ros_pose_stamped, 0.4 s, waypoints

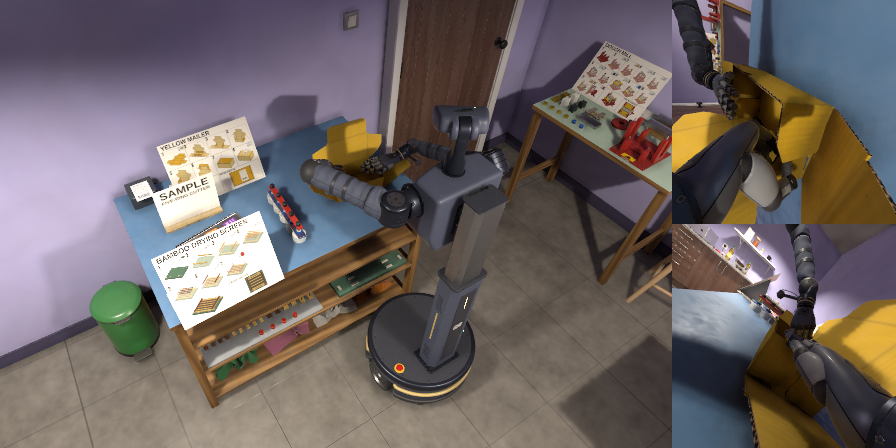R 564 -84 841, 7 50 -86, 8 86 51, 28, tips 55 105 73, 27 143 98, 4 154 102, -18 145 97, -40 123 85. L 632 127 861, 60 0 -80, 28 94 21, 0, tips 22 -36 106, 19 -51 107, 7 -46 62, -10 -43 56, -22 -42 51. Base. Camera -803 984 2397, 58 -35 -74, -52 -85 0
right_pose: {position: {x: 0.5636, y: -0.0835, z: 0.8413}, orientation: {x: 0.047, y: 0.964, z: 0.262, w: 0.023}}
right_gripper: {position: 0.0282}
right_thumb: {thumb_x: 0.0553, thumb_y: 0.1049, thumb_z: 0.0729}
right_index: {index_x: 0.0266, index_y: 0.1425, index_z: 0.0984}
right_middle: {middle_x: 0.0044, middle_y: 0.1537, middle_z: 0.1015}
right_ring: {ring_x: -0.0179, ring_y: 0.1448, ring_z: 0.0969}
right_little: {little_x: -0.0399, little_y: 0.1230, little_z: 0.0852}
left_pose: {position: {x: 0.6316, y: 0.1267, z: 0.8615}, orientation: {x: 0.166, y: 0.933, z: 0.056, w: 0.314}}
left_gripper: {position: 0.0000}
left_thumb: {thumb_x: 0.0215, thumb_y: -0.0359, thumb_z: 0.1060}
left_index: {index_x: 0.0193, index_y: -0.0507, index_z: 0.1075}
left_middle: {middle_x: 0.0067, middle_y: -0.0455, middle_z: 0.0622}
left_ring: {ring_x: -0.0099, ring_y: -0.0429, ring_z: 0.0561}
left_little: {little_x: -0.0219, little_y: -0.0422, little_z: 0.0508}
base: {forward: 0.0000, left: 0.0000, turn_left: 0.000}

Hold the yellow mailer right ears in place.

right_pose: {position: {x: 0.5699, y: -0.0820, z: 0.8259}, orientation: {x: 0.065, y: 0.963, z: 0.261, w: -0.027}}
right_gripper: {position: 0.0306}
right_thumb: {thumb_x: 0.0553, thumb_y: 0.1029, thumb_z: 0.0759}
right_index: {index_x: 0.0266, index_y: 0.1451, index_z: 0.0949}
right_middle: {middle_x: 0.0048, middle_y: 0.1533, middle_z: 0.1016}
right_ring: {ring_x: -0.0179, ring_y: 0.1451, ring_z: 0.0966}
right_little: {little_x: -0.0403, little_y: 0.1229, little_z: 0.0850}
left_pose: {position: {x: 0.6309, y: 0.1261, z: 0.8523}, orientation: {x: 0.171, y: 0.934, z: 0.056, w: 0.310}}
left_thumb: {thumb_x: 0.0202, thumb_y: -0.0541, thumb_z: 0.0953}
left_index: {index_x: 0.0231, index_y: -0.0347, index_z: 0.0959}
left_middle: {middle_x: 0.0067, middle_y: -0.0455, middle_z: 0.0627}
left_ring: {ring_x: -0.0100, ring_y: -0.0432, ring_z: 0.0560}
left_little: {little_x: -0.0212, little_y: -0.0414, little_z: 0.0514}
